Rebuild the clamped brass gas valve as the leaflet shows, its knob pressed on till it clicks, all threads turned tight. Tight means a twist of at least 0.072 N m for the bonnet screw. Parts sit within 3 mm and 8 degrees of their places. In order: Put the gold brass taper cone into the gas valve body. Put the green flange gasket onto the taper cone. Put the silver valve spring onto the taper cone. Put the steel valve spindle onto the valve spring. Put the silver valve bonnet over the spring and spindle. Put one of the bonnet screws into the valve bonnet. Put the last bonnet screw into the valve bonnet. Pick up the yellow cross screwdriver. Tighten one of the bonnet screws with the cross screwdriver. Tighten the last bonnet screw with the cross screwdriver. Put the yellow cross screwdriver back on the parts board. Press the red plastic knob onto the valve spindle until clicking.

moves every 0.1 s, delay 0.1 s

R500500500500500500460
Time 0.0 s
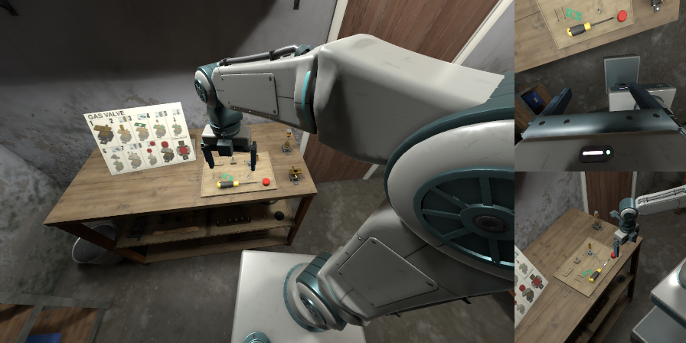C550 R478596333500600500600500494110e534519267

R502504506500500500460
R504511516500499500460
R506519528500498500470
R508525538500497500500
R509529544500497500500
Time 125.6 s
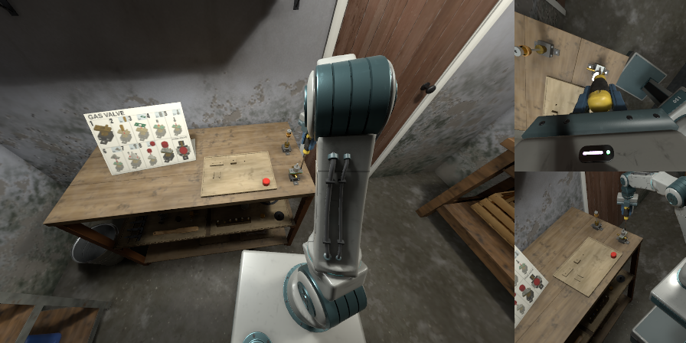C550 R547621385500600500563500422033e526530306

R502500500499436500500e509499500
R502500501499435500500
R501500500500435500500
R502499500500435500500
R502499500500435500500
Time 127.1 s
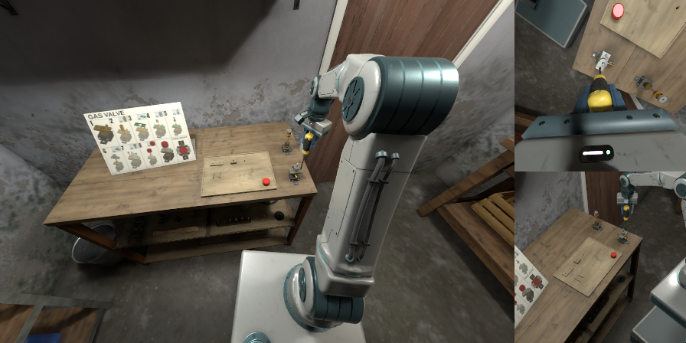C550 R548621387500600500437500578033e541529305

R501503499500548500500
R501504499500562500500
R501503499500565500500
R500503498500566500500
R500503498500566500500
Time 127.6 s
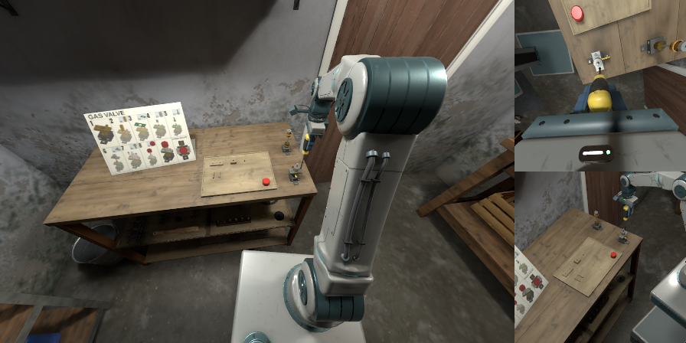C550 R549622386500600500528500596033e537529306

R500504498500566500500
R499504499500566500500e486501502
R498504499500566500500
R497504499500566499500
R498504500500566500500
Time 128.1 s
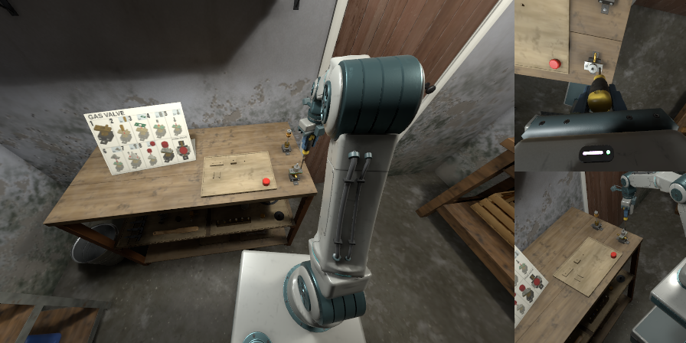C550 R548622385500600500599500517033e531529306

R499504500500566501500
R498504501500566500500
R498504501500566500500
R498504501500566500500e483505505
R498504502500566500500
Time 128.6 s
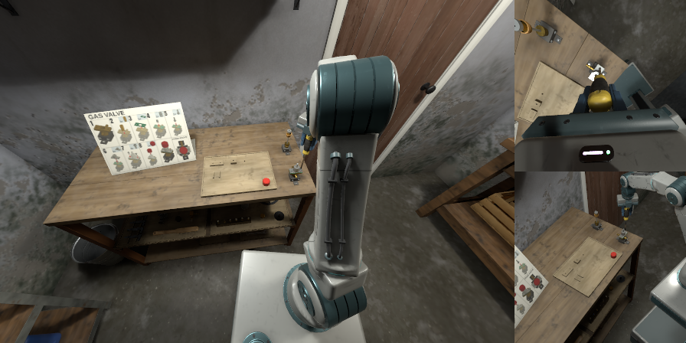C550 R548622385500600500566500425033e527530307

R499504502500566500500
R499504502500566500500
R499503501501566500500
R500503502500566500500
R500503502500566500500e478510508
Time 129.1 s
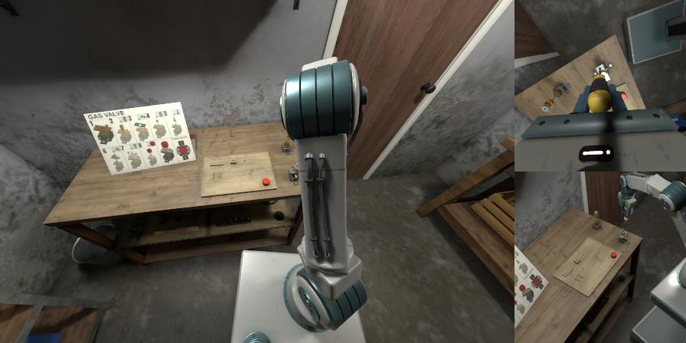C550 R548622386500600500451500413033e517533309

R500503502500562500500
R499503501500541499500
hold
hold
R501503500500501501500
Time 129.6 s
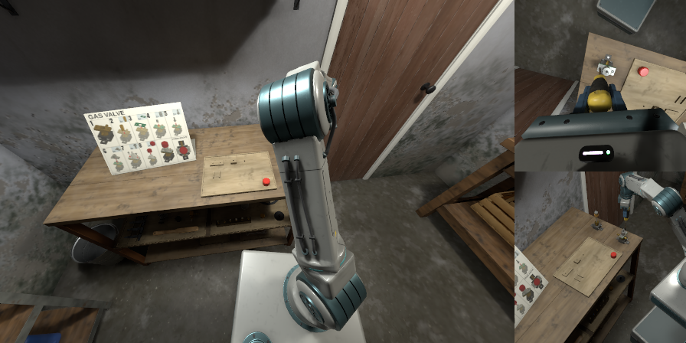C550 R548622387501600500411501454033e511536311

hold
hold
R500500500
R499496500500496500500
R499496499500476500500
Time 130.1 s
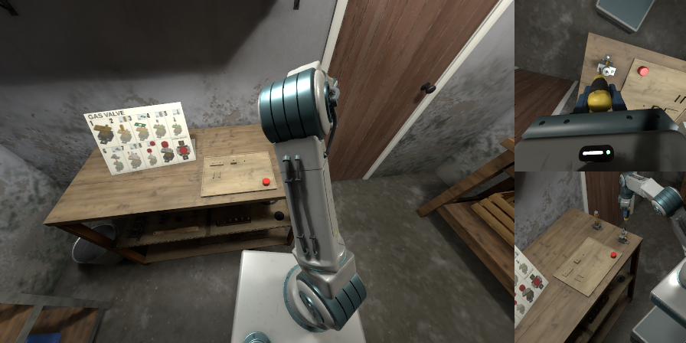C550 R548621386500600500412500453033e512536311

R499497499500452500500
R501499499500439501500
R501499498500436501500
R499499497500435500500
R500499498500435500500
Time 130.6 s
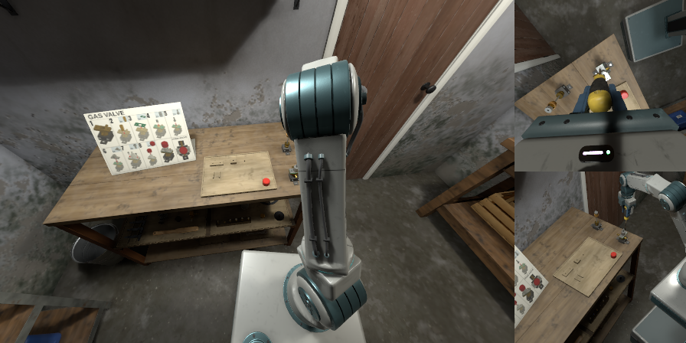C550 R547621386500600500489500401033e521532307

R501500498500435500500
R502500499500436500500
R501500498500436500500
R501499499500435500500e510498498
R502500501499435500500
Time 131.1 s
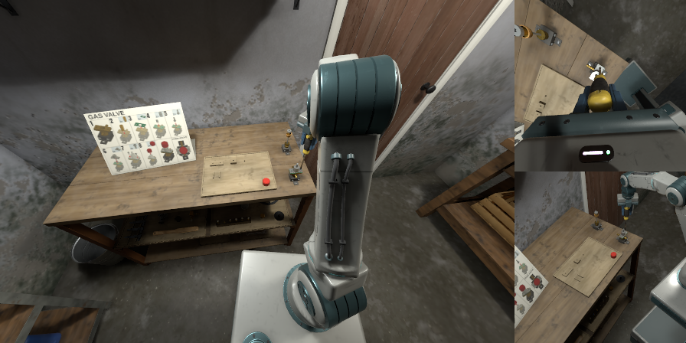C550 R548621385500600500585500447033e528530306

R502500500500435500500
R502500500500435500500
R502499500500435500500
R502499501500435500500
R502500501500436500500
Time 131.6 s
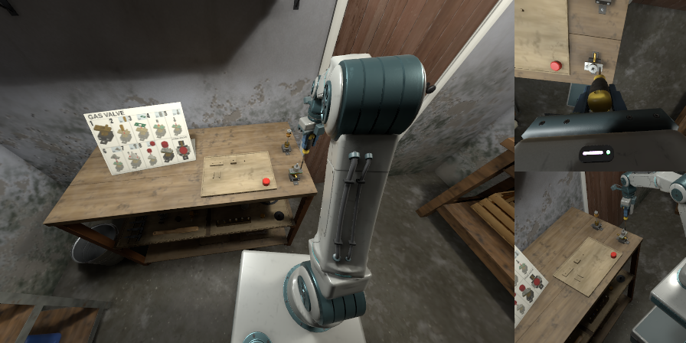C550 R549621385500600500584500554033e534529305

R501500501500436500500
R501500502500435500500
R500500502500435500500
R500500502500435500500
R499499502500435500500
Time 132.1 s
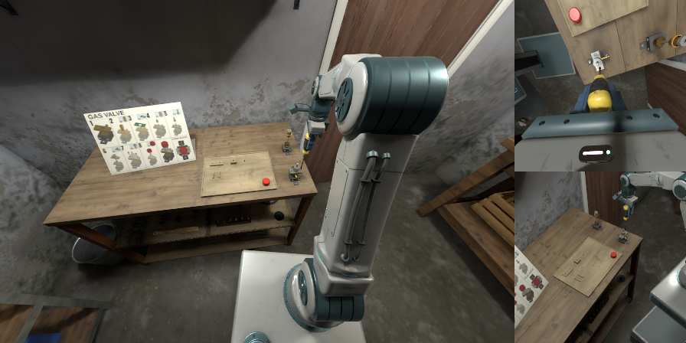C550 R549621386500600500488500599033e539529305

R499500501500439500500e505500500
R499503501500460500500
R499505500500487500500
R500505500500522500500
R501503498501548500500
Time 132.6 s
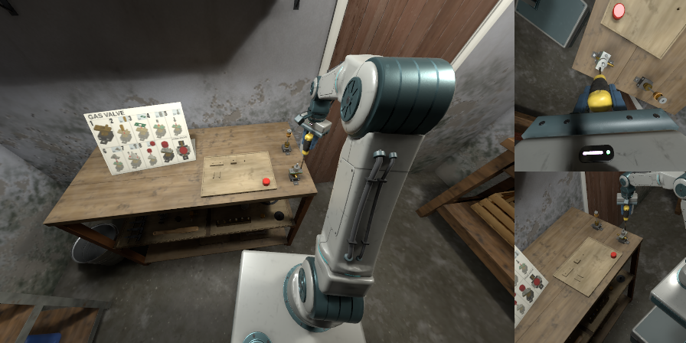C550 R549621387500600500439500579033e540529306

R501503499500563500500
R501503498500566500500
R500503498500566500500
R500503498500566500500
R499504498500566500500
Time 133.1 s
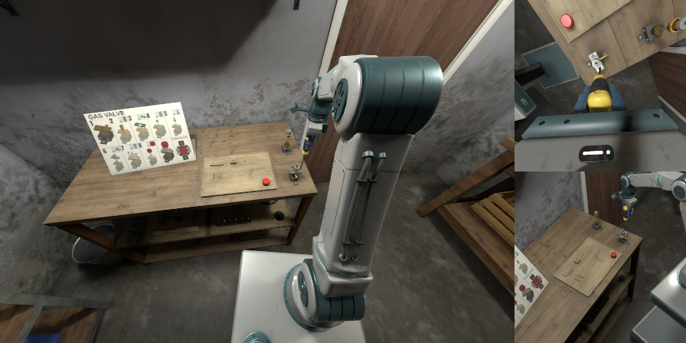C550 R549622386500600500549500587033e536529306

R498504499500566500500
R498504499500566500500e485502502
R498504500500566500500
R498504500500566500500
R498504500500566500500
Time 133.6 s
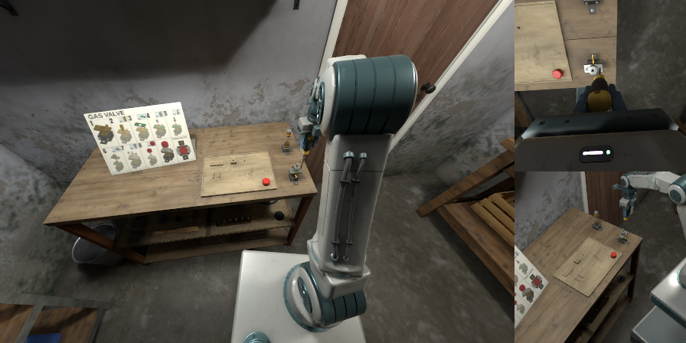C550 R548622385500600500600500505033e531530306

R499504501500566501500
R499503501500566501500
R498503502500566500500
R499503502500566500500e482505505
R499503502500566500500
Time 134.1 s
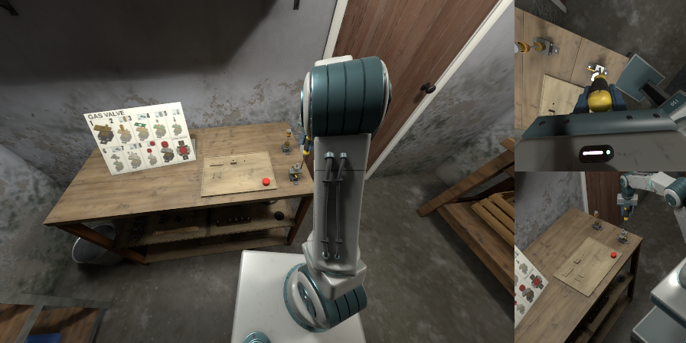C550 R548622386500600500538500407033e523531308

R499503502500566500500
R498503502500565499500
R500503500501566500500
R500503501501566500500
R500503502500562500500e479511509
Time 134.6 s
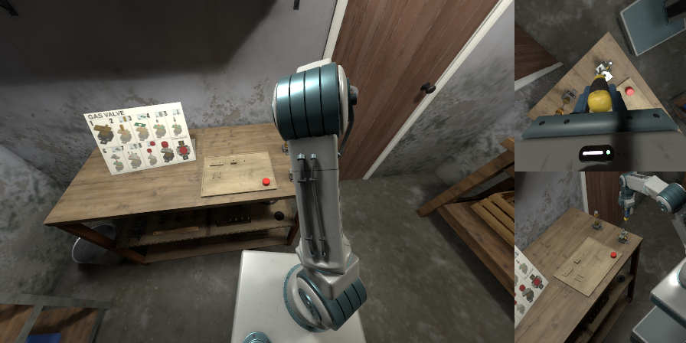C550 R548622386500600501433500426033e515534310

R500503502499541500500
hold
hold
hold
R499503500500501500500
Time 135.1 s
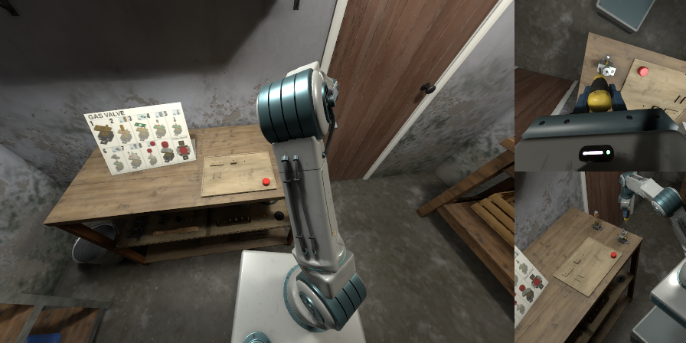C550 R548622387500600500411500454033e511537312

hold
hold
R500499500
R501496500500496501500
R499496499500476500500
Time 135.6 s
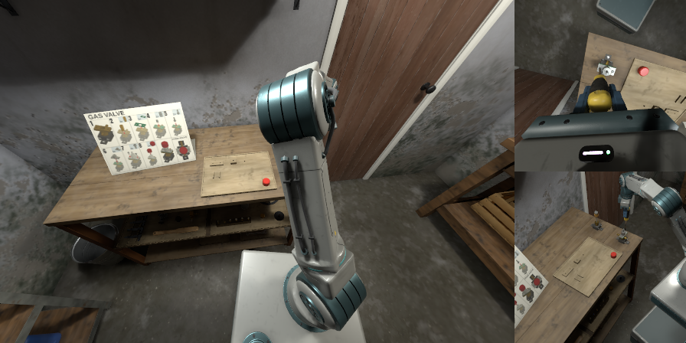C550 R548622386500600500412500453033e511536311

R499497499500452500500
R499499498500438500500
R500499498500436500500
R500500498500436500500
R501499498500436500500
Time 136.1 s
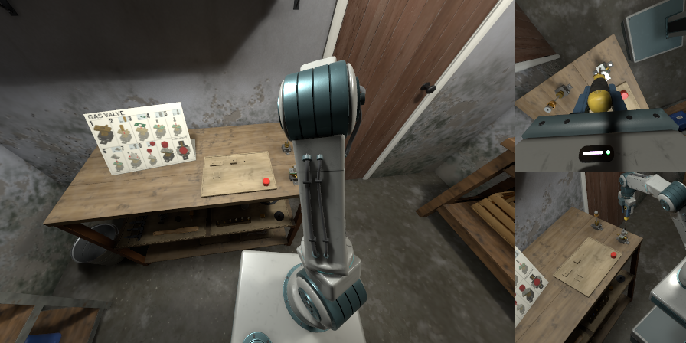C550 R547621386500600501478501402033e518533308

R501500499499435500500
R501499499499435500500e512497498
R501500499500435500500
R502500499500435500500
R503499499500435500500
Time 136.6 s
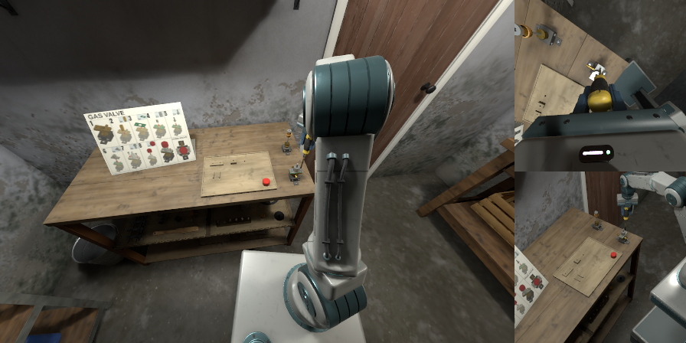C550 R548621385500600500585500447033e527530306

R502499501499436500500
R502500500500436500500
R502500500500435500500
R502500500500435500500
R502499501500435500500
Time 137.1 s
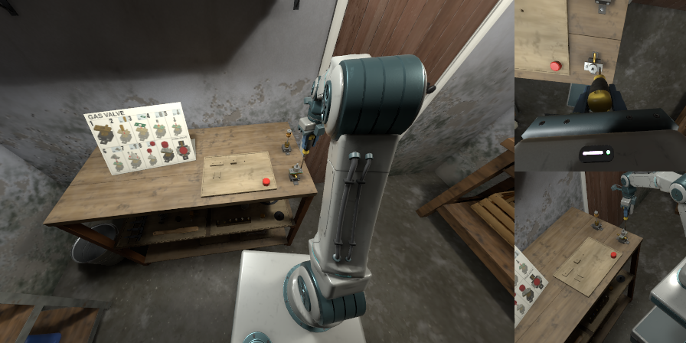C550 R549621385500600500590500544033e532529305

R501500502500435500500
R501500502500435500500e506500501
R500500502500435500500
R499500502500435500500
R500500501500436500500
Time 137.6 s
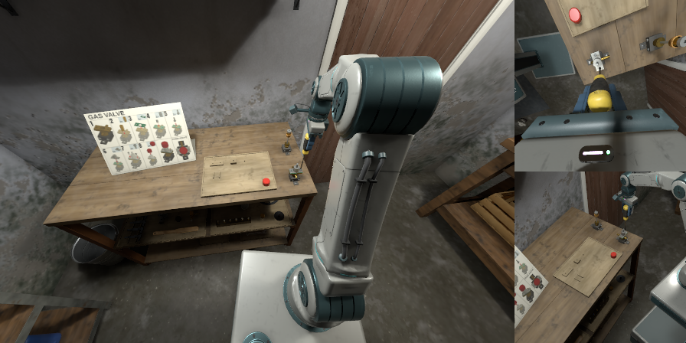C550 R549621386500600500499500600033e537529305

R499500501500440500500
R499503501500460500500
R499505501500487500500
R500505500500522500500
R501503499500548500500
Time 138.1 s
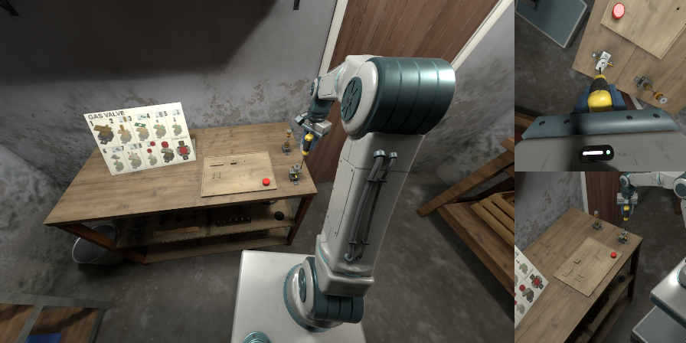C550 R549622387500600500445500584033e540530306

R501503499500562500500
R500503497501565500500
R500503498500566500500
R500503499500566500500
R499503499500566500500e486502503
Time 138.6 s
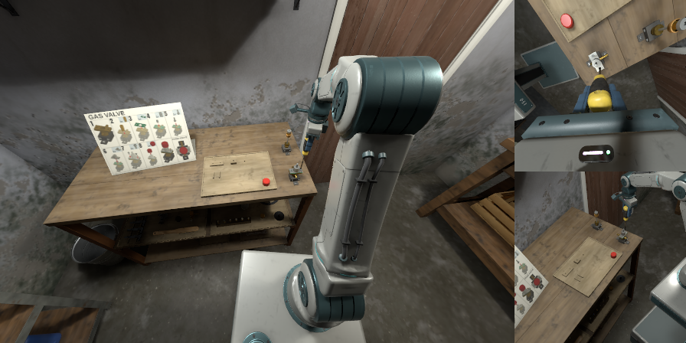C550 R549622386500600500548500588033e536529306

R499504499500566500500
R499504499500566500500
R498504500500566500500
R498504500500566500500
R498504500500566500500
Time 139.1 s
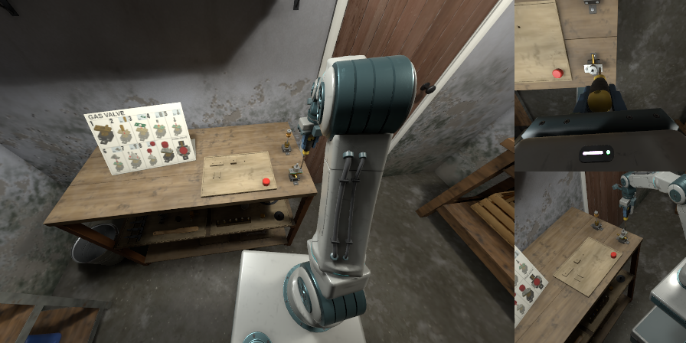C550 R548622385500600500600500506033e531530306

R498504501500566500500
R498503501500566500500e483504504
R498503501500566500500
R498503500501566500500
R499503502500566500500
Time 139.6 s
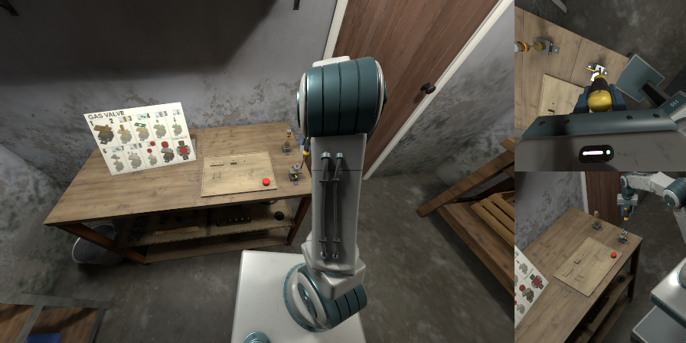C550 R548622385500600500538500408033e523531307

R499503502500566500500
R499503502500566500500e479510508
R500503502500566500500
R500503502500566500500
R500503501500562500500
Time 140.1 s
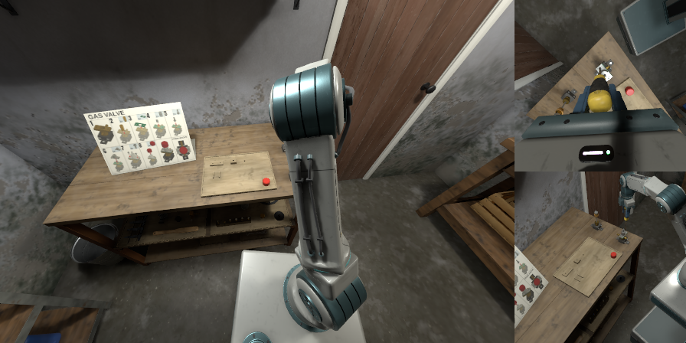C550 R548622386500600500433500426033e514535311

R500503501500541500500
R500503500500518500500
hold
hold
R500499500
R500496500500496500500
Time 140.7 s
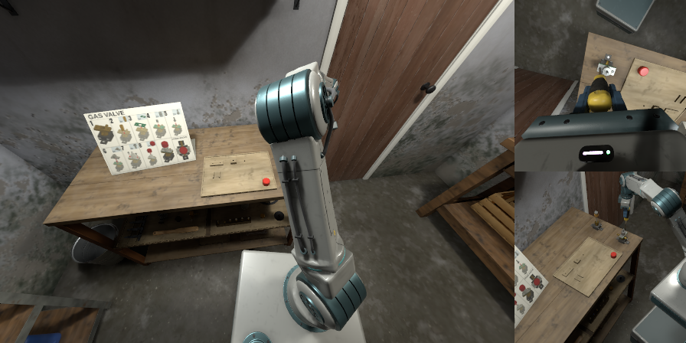C550 R548622387500600500411500454033e510537312

R499496499500476500500
R499497498500453500500
R500499498500439500500
R500499499500435500500
R500499498500435500500
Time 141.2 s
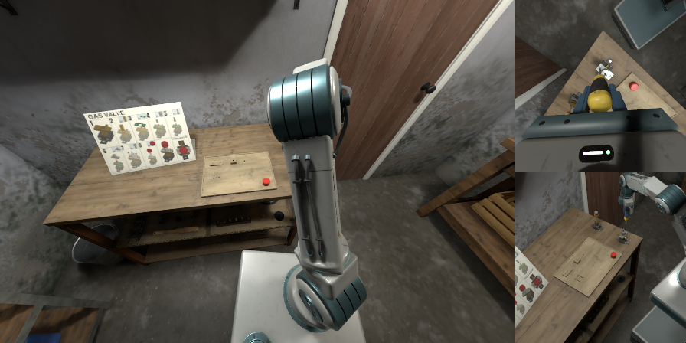C550 R548621386500600500457500410033e518533308

R500500498500435500500
R500500499499436500500e513495497
R501500500499436500500
R502500499500435500500
R502500498500435500500
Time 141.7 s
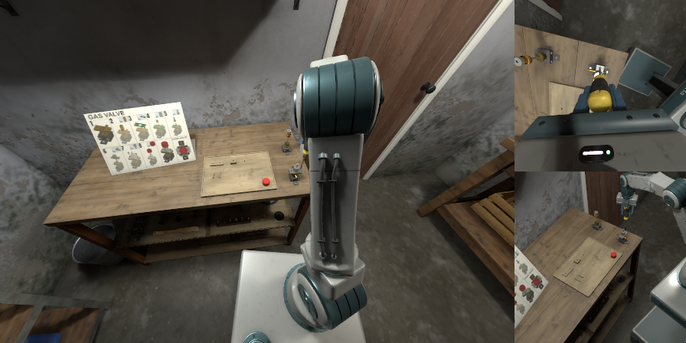C550 R547621386500600500553500415033e524531307

R502499498500435500500
R502499499500435500500
R502500500500435500500
R502499501500436500500
R502500501500436500500e507500501
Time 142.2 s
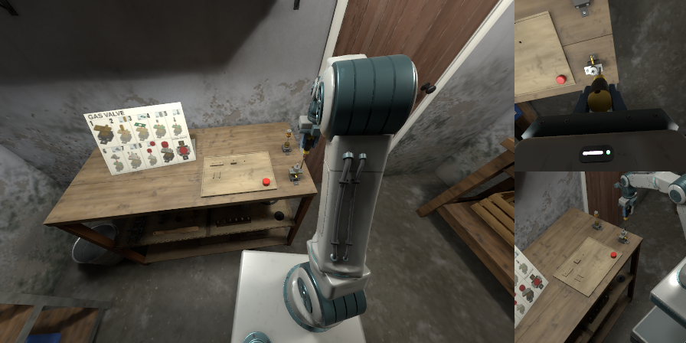C550 R548621385500600500597500523033e532529305

R502500501500435500500
R501500501500435500500
R501499502500435500500
R499500502500435499500
R500500502500435500500
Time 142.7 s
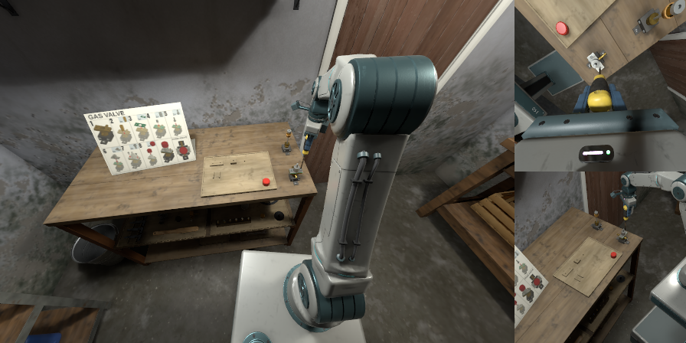C550 R549621386500600500522500598033e537529305

R499500501500435500500
R500500501500439500500
R499503501500460500500
R499505501500488500500
R500505500500522500500
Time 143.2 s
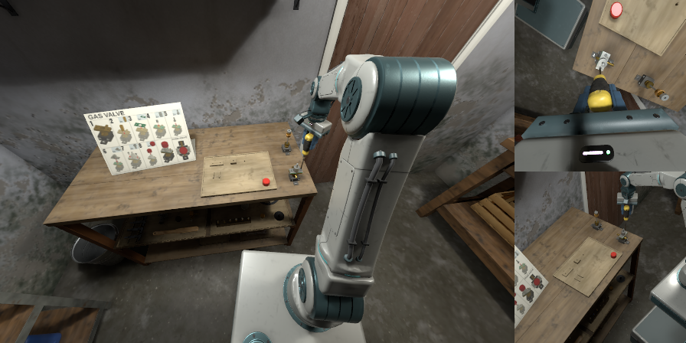C550 R549622387500600500436500577033e540529306

R501503499500548500500
R501503499500562500500
R500503499500565500500e487501501
R500503498500566500500
R500503498500566500500
